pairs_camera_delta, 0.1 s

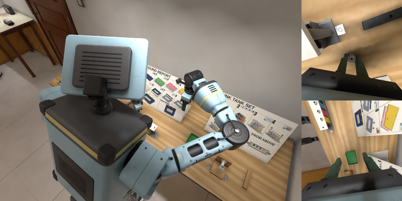R 210 25 943, 1 64 77, 57 -64 52, 65. L -103 84 1253, 1 64 77, -43 -69 58, 24. Base. Camera 1037, -1 -63 -77

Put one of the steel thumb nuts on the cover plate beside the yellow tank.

L: position x=+0 y=-7 z=-10 grip=-16 | base forward=+0 left=+0 turn_left=+0.0
